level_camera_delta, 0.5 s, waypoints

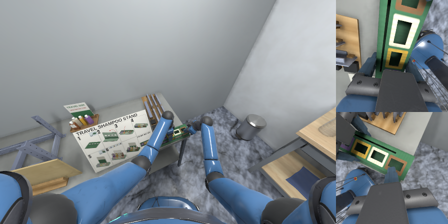R 136 738 482, -45 85 28, 52 0 85, 0. L -1 762 458, 0 100 0, 40 0 -92, 78. Base. Camera 1601, 0 74 68, 100 0 0

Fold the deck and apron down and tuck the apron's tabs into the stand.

R500492499 L500492500500500500516 B500500500
